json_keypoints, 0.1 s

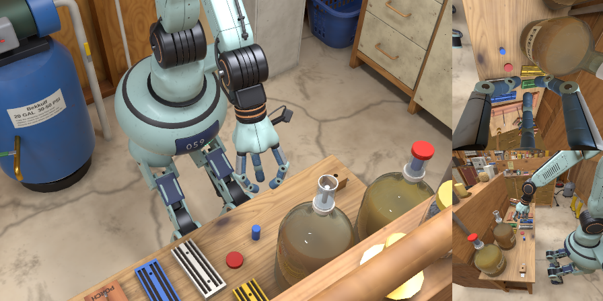R 422 -68 245, 37 -5 -93, 85 -38 36, 26, tips 0 -21 146, 19 11 145, -18 10 146. Base. Camera 939 -483 1094, -56 35 -75, 55 84 -1
{"arm": {"points": [378.3, -62.0, 356.5, 402.5, -59.3, 236.7, 442.1, -76.8, 253.3], "thumb": [0.0, -21.4, 145.9], "index": [18.6, 10.7, 145.4], "middle": [-18.0, 10.4, 145.5]}, "base": [0.0, 0.0, 0.000]}

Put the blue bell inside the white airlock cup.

{"arm": {"points": [366.6, -60.0, 296.2, 386.3, -60.4, 175.0, 433.5, -71.7, 194.0], "thumb": [0.0, -23.5, 146.8], "index": [21.2, 12.0, 146.2], "middle": [-21.0, 12.3, 146.6]}, "base": [-0.2, 0.0, 0.000]}
